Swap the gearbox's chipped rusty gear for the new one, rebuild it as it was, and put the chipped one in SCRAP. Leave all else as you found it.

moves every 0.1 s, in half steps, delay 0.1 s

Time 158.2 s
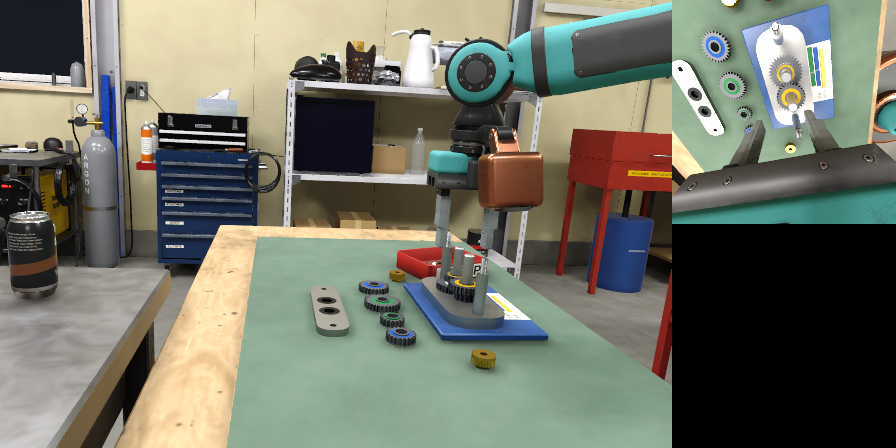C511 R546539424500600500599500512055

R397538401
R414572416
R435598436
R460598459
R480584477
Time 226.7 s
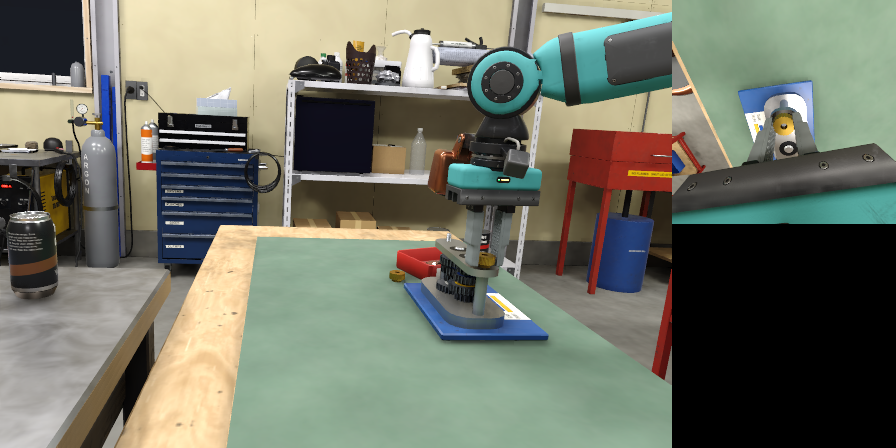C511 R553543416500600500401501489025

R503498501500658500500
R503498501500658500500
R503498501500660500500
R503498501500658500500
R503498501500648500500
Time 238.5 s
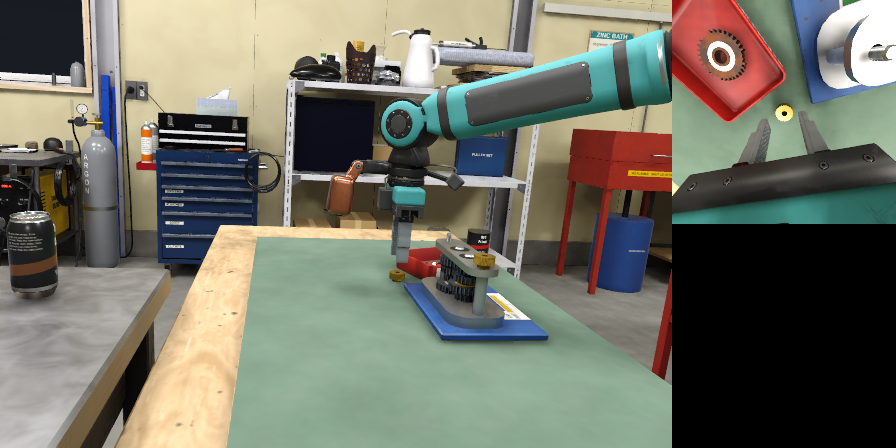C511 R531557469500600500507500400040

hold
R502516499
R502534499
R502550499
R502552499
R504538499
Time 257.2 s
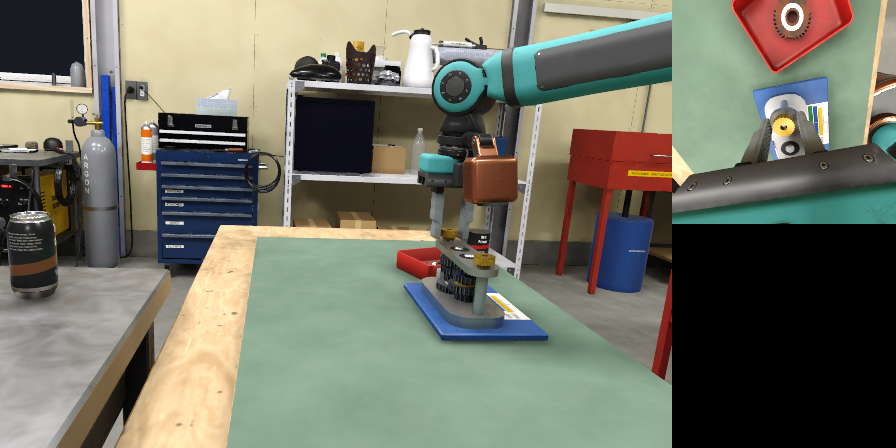C511 R548543452499600500597501524036

hold
R503498498500488500500
hold
hold
hold
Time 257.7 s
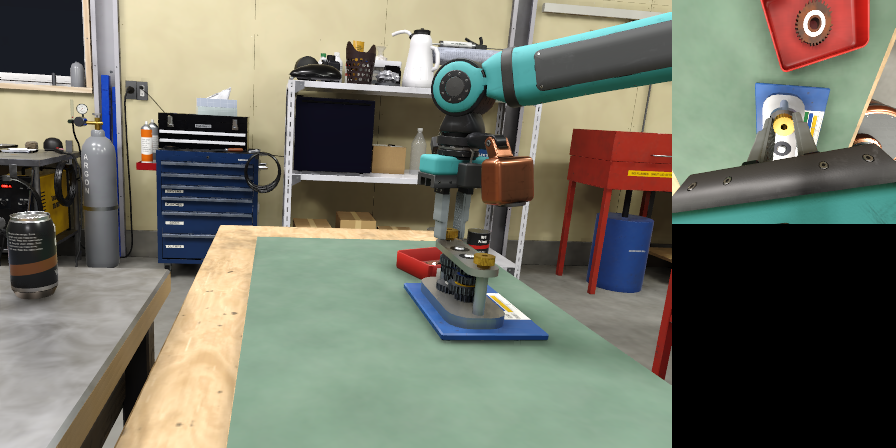C511 R548543452500600500591500542025

hold
R504498499500532500500
R504498499500564500500
R504498499500604500500
R504498499498630501500
R503498498498646501500
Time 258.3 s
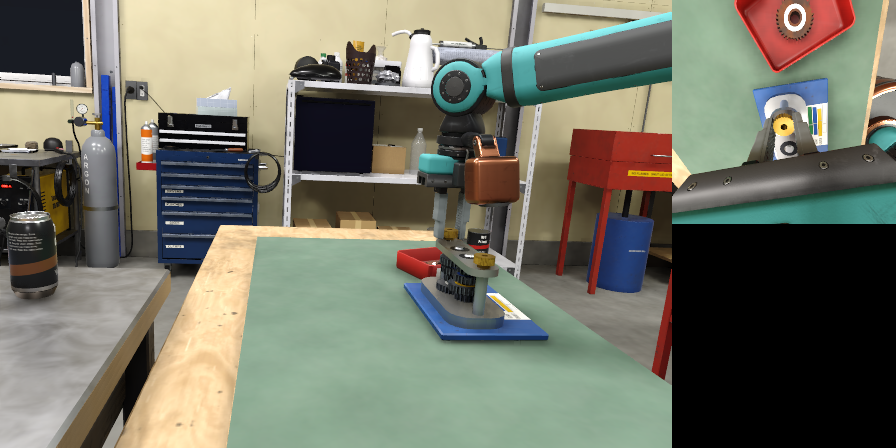C511 R548543452500600500598500519025

R502498499498656501500
R502498499498658501500
R502498499498660501500
R502498499498658501500
R503498501498658501500
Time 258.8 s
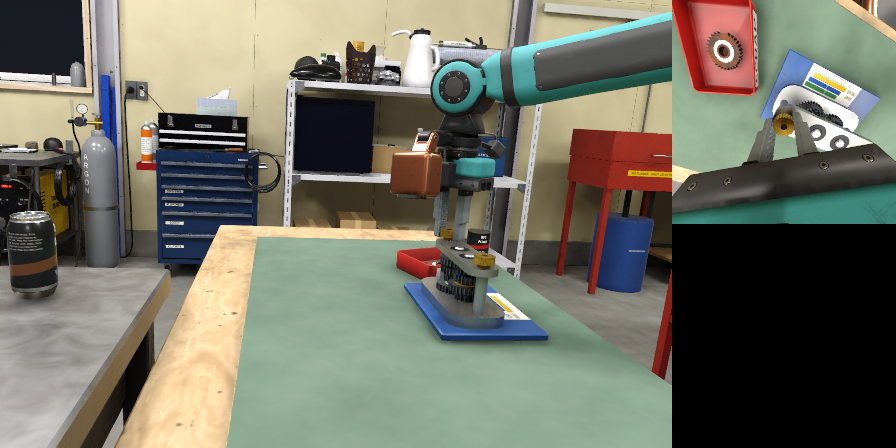C511 R548543452500600500564500423025

R503498501499658503500
R503498501501658502500
R503498501501658502500
R502498499500656500500
R502498499500656500500
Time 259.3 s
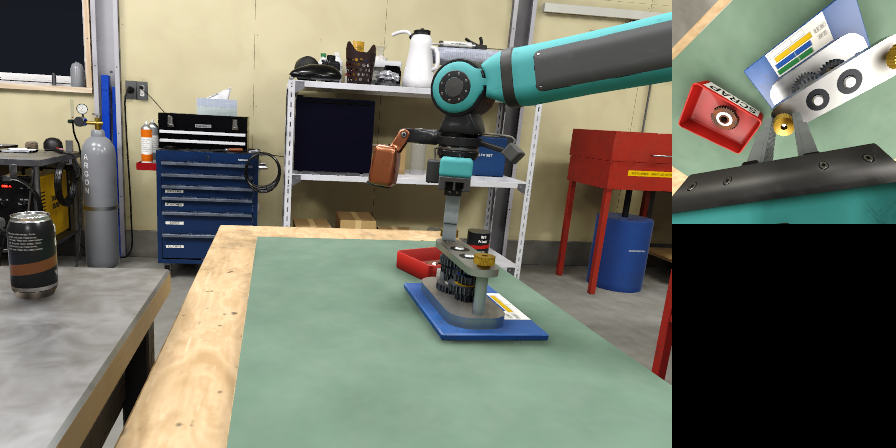C511 R548543452500600500467500405025

R503498501500656500500
R503498501501658502500
R503498501500658500500
R503498501500658500500
R503498501500658500500
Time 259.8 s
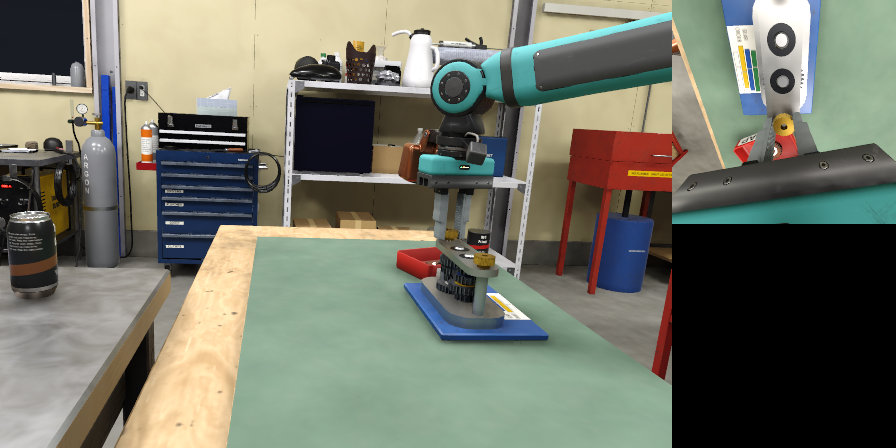C511 R548543452500600500402500478025

R503498501500658500500
R503498501500658500500
R503498501500658500500
R503498501500658500500
R503498501500658500500
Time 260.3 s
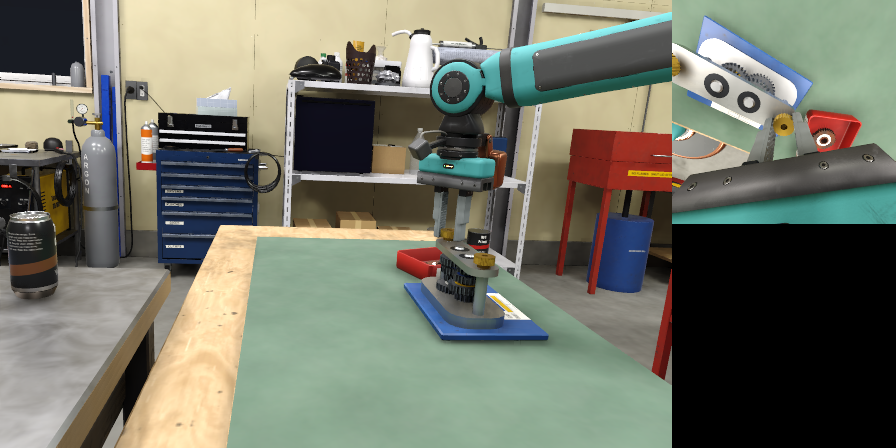C511 R548543452501600500423501564025

R503498501500656500500
R503498501500644500500
R504498499500628500500
R504498499501594502500
R504498499500560500511
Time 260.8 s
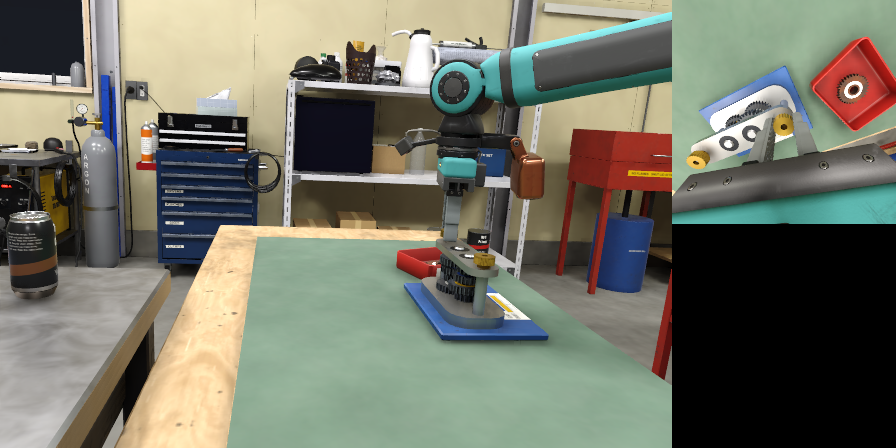C511 R548543452501600500517500599025

hold
hold
hold
hold
hold
R502496499501470502500
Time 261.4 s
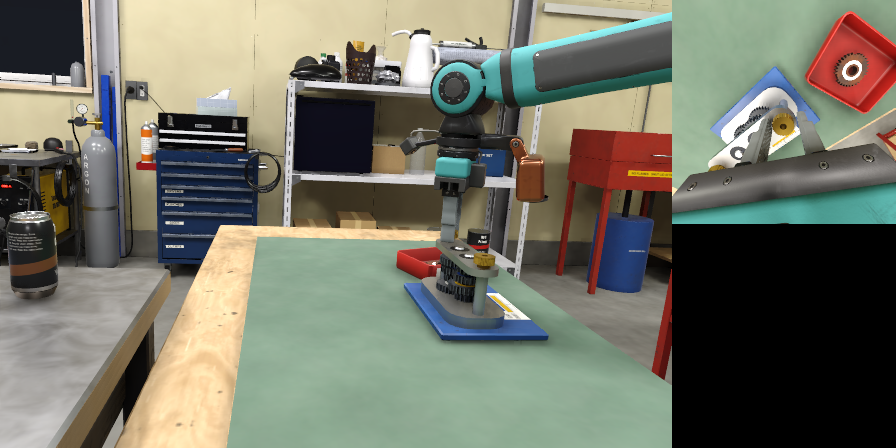C511 R549543452501600500535500594036

R502496499501436502500
R502496499501396502500
R502496499500370500500
R502498499500354500500
R502498499502348499500
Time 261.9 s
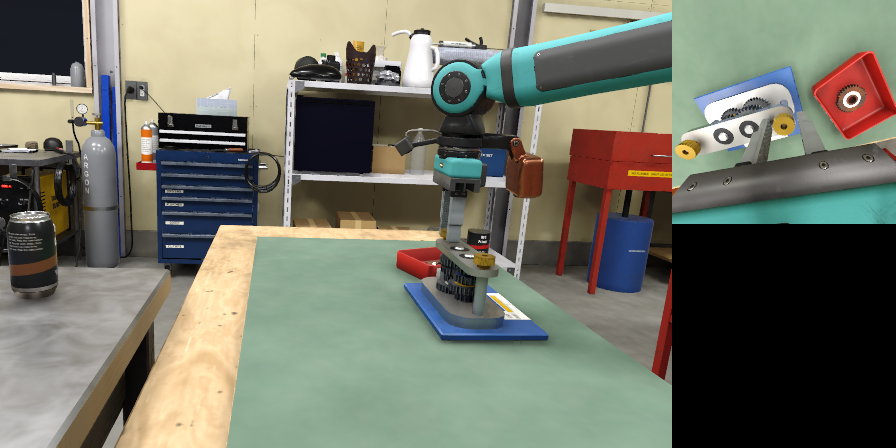C511 R549543452500600500486500599036

R503498501502344499500
R503496501503344501500
R503496501501342502500
R502496499501342502500
R503498498500342500500
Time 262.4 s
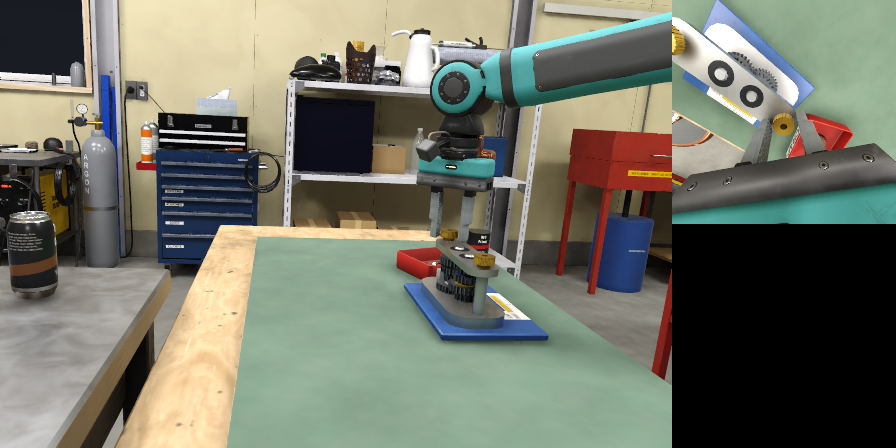C511 R548543452500600500409500541036

R503498498500342500500
R503498498500344500500
R503496501500344500500
R503496501501344502500
R503496501501342502500
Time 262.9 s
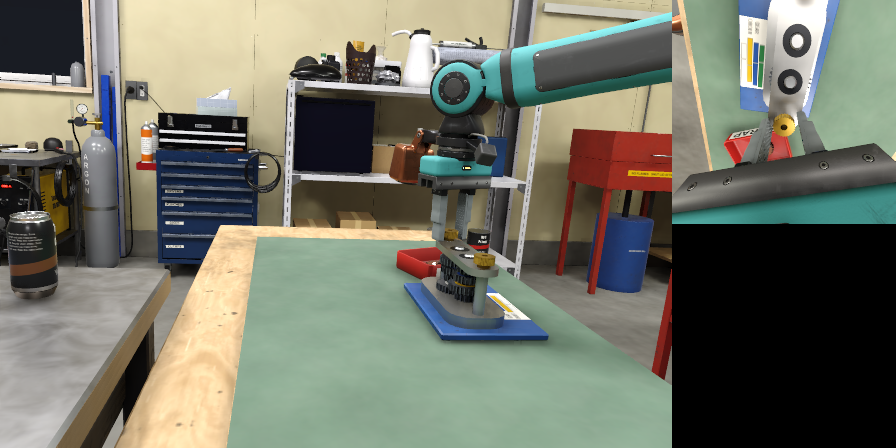C511 R548543452501600500417500444036

R502498499501342502500
R502498499500342500500
R502498499500342500500
R502496499500342500500
R503496498500344500500
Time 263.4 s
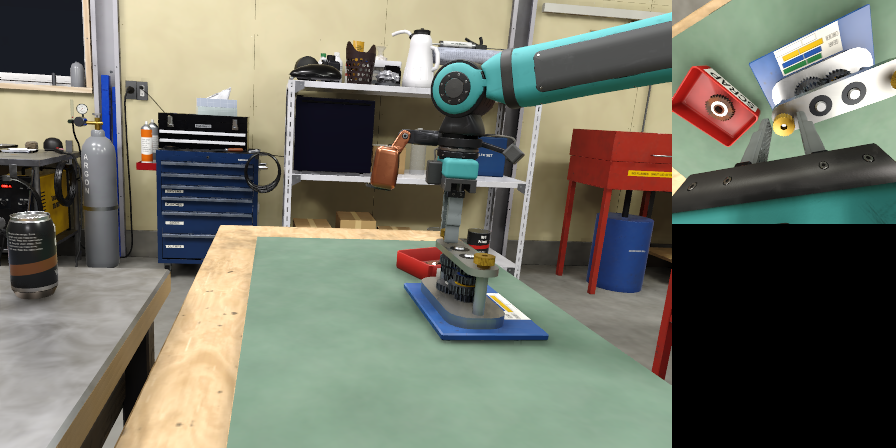C511 R548543452500600500505500400036

R503496498500344500500
R504496499500344500500
R503496501500342500500
R503496501500342500500
R502498499500344500500
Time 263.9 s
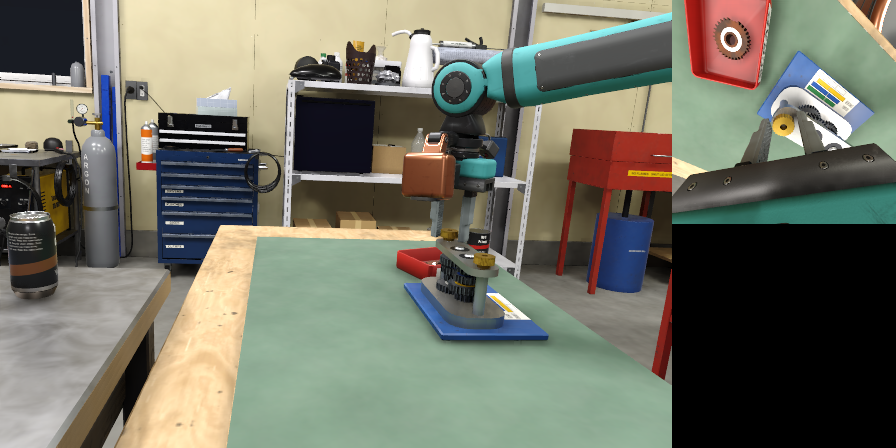C511 R549543452500600500587500452036

R502498499502354499500
R502498499502372499500
R502498499502406499500
R502496499500442500464
hold
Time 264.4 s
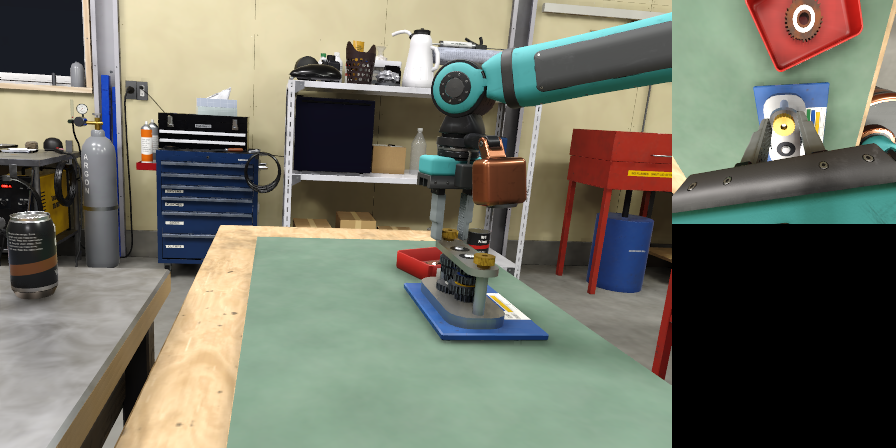C511 R548543452500600500596500529036

R503496501500488500500
hold
hold
hold
hold
R502496499500530500500
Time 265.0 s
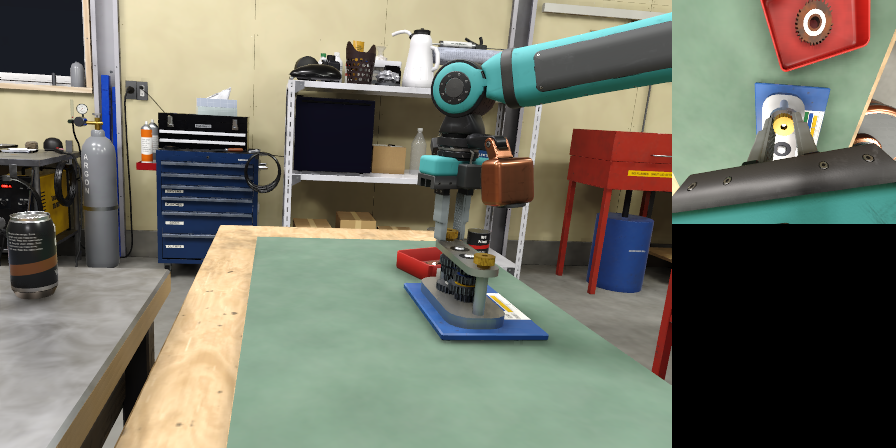C511 R548543452500600500591500541025

R502496499500564500500
R502496499500604500500
R502496499500630500500
R502496499498646501500
R503496501498652501500
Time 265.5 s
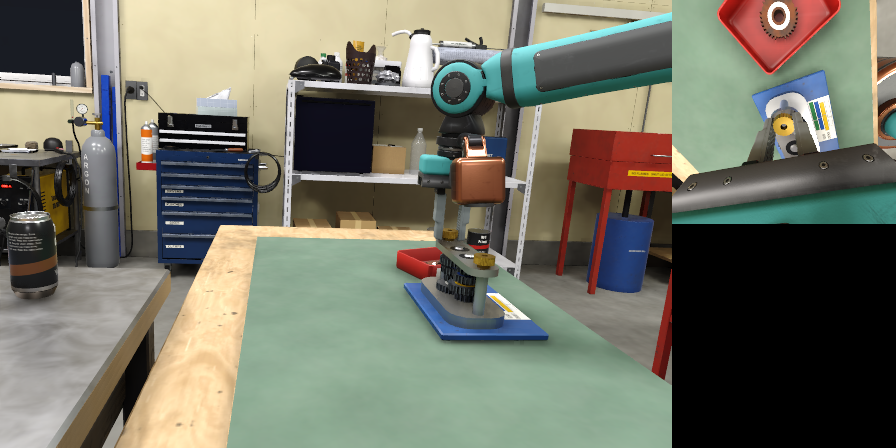C511 R548543452500600500600500492025

R503496501498656501500
R503496501498656501500
R503496501498658501500
R502496499498658501500
R502496499498658501500
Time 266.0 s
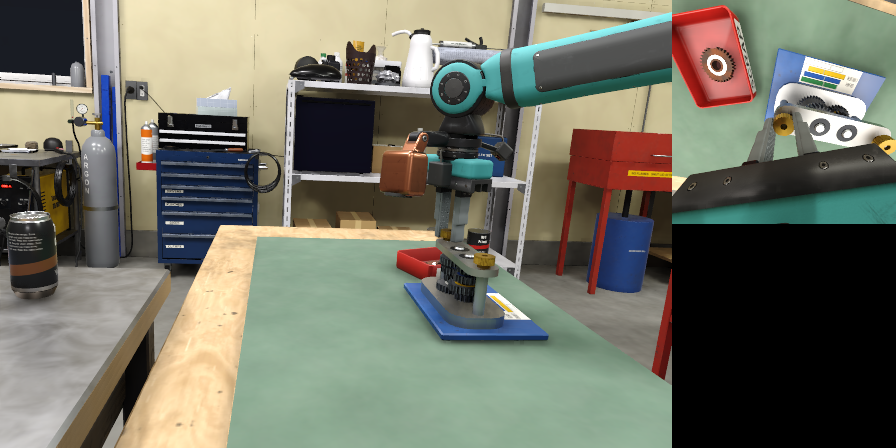C511 R548543452500600500547500412025

R502496499500658500500
R502496499501656502500
R503496498501656502500
R504496499501656502500
R504496499501658502500
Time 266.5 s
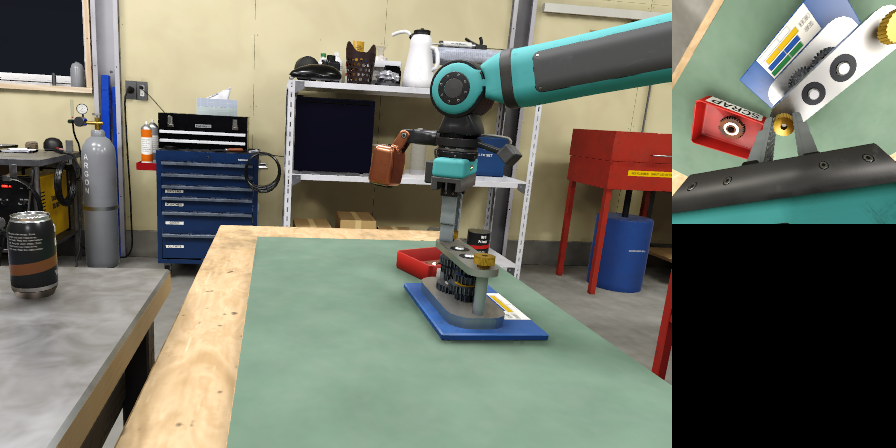C511 R548543452500600500449500414025

R504496499501658502500
R503496498501658502500
R503496498500658500500
R503498498500658500500
R502498499500658500500
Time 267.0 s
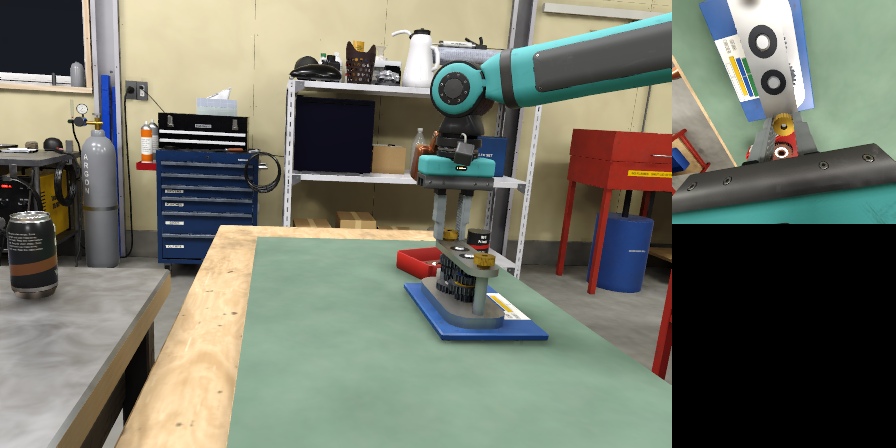C511 R548543452500600500401500488025

R502496499500658500500
R502496499500658500500
R502496499501656502500
R502496499501656502500
R502496499501656502500
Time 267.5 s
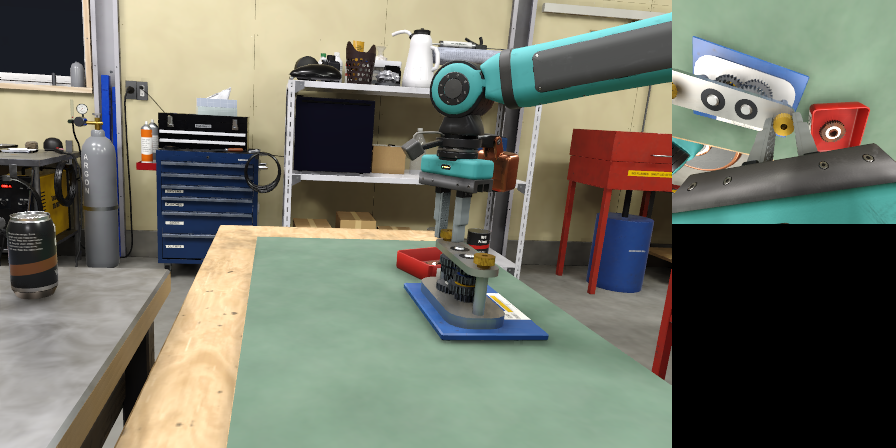C511 R548543452501600500438500578025

R502496499501646502500
R502496499501630502500
R502496499501594502500
R502496499501558502511
R502496499501528502500
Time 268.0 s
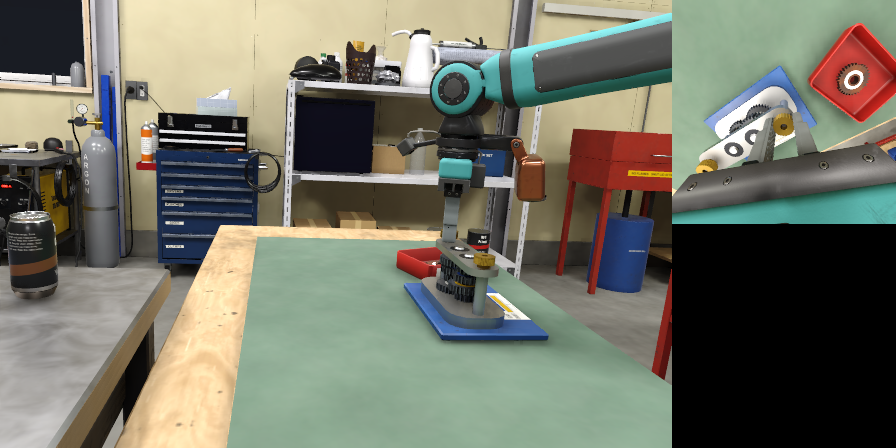C511 R549543452501600500523500597025

hold
hold
hold
hold
R503498501500476500500
R503498501500448500500
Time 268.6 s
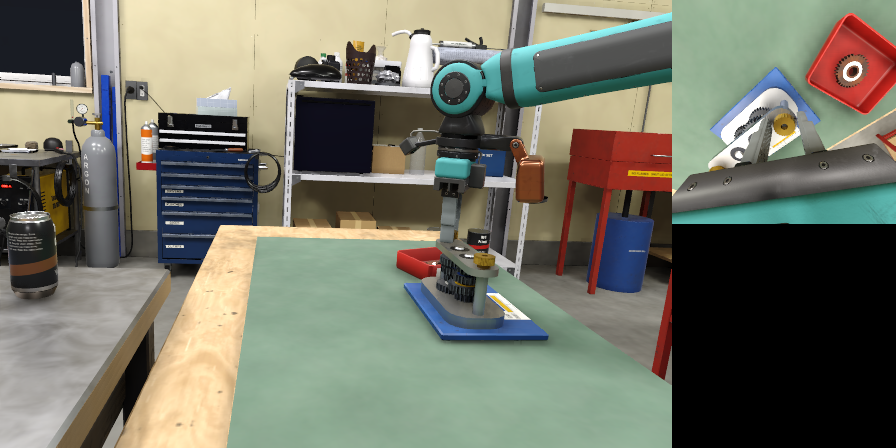C511 R548543452500600500535500594036

R503498501500408500500
R502498499500378500500
R503496498500356500500
R503496498500346500500
R503496498500342500500
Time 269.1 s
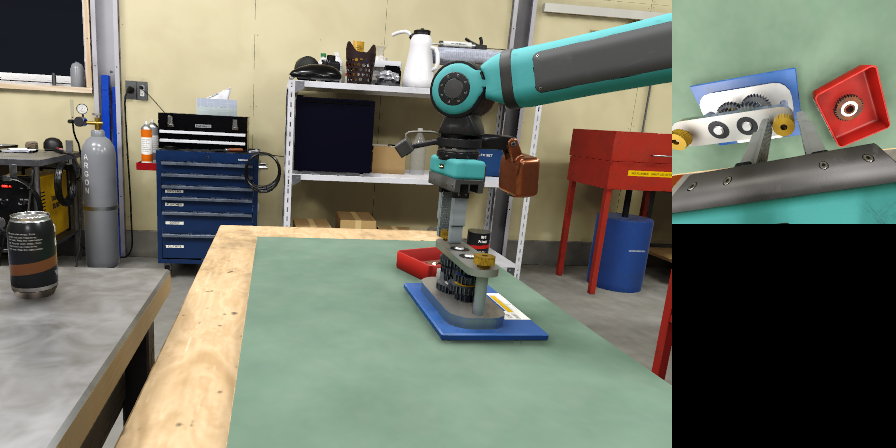C511 R548543452500600500471500596036

R502496499503342501500
R502498499503340501500
R502498499501340502500
R503498501500340500500
R503496501500340500500
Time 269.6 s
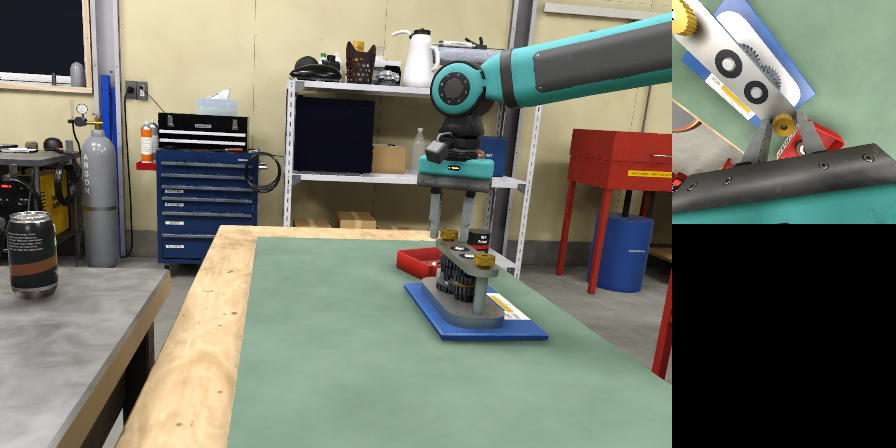C511 R548543452500600500403500525036

R503496501500340500500
R503496498501340502500
R503498498501342502500
R502498499501342502500
R503498501500342500500
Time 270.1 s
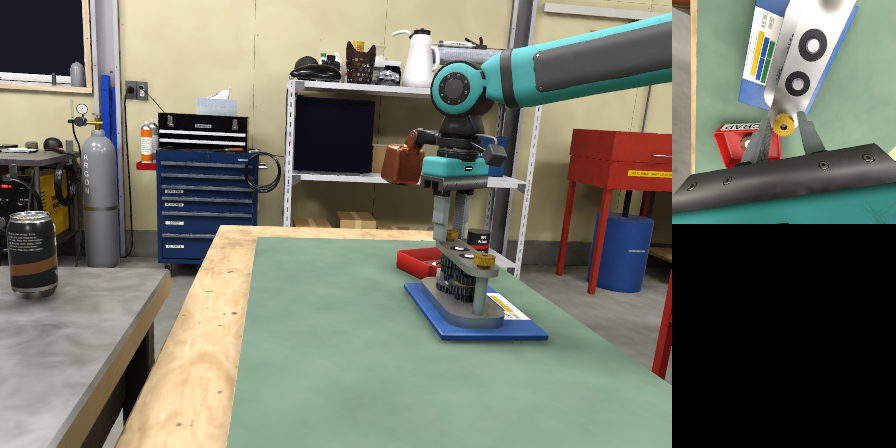C511 R548543452500600500429500429036

R503496501500340500500
R503496501500346500500
R502496499500366500500
R502496499500394500500
R502498499500430500500
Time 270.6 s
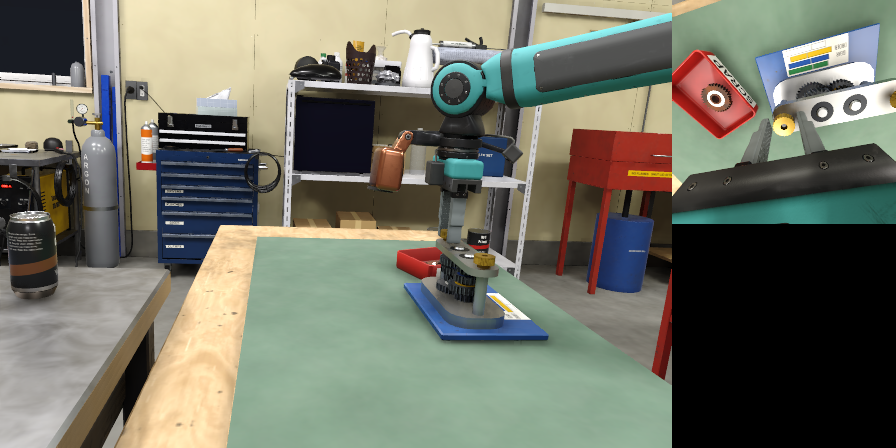C511 R548543452500600500519500402036

R503498501500462500464
hold
R504496499500494500500
hold
hold
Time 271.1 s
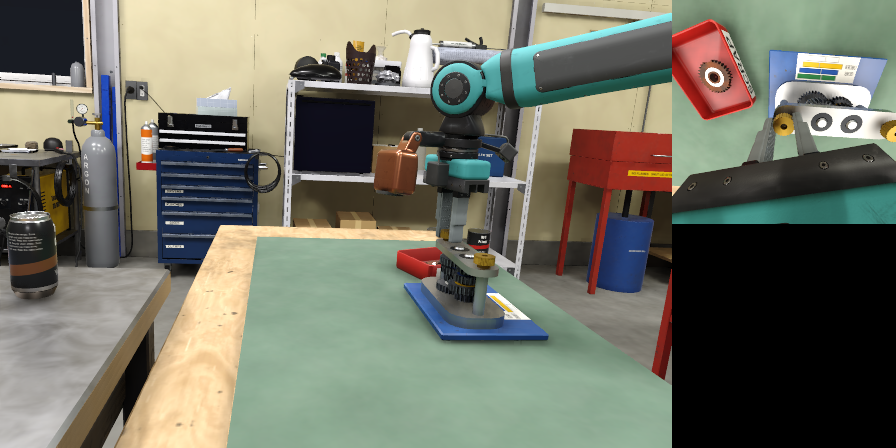C511 R548543452500600500541500409025

hold
R503496498500526500500
R503496501500554500500
R503496501500594500500
R503498501498622501500
R504498499498642501500
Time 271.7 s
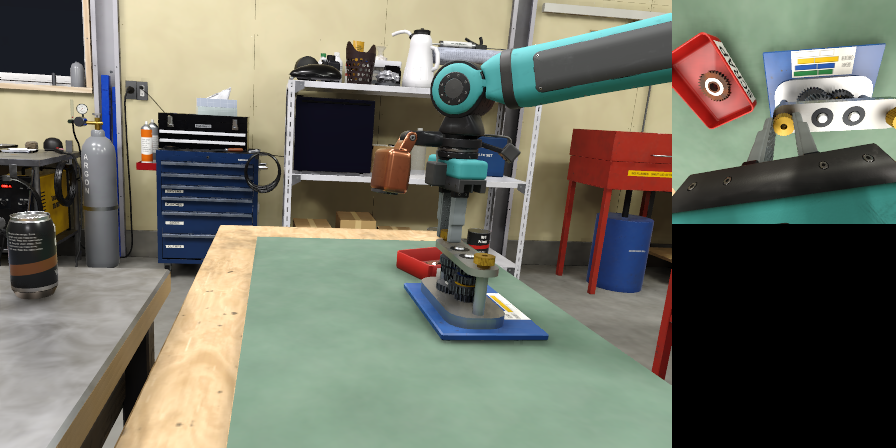C511 R548543452500600500522500402025

R504498499498652501500
R503498498500656500500
R503498498500658500500
R503498498500658500500
R503498498500658500500
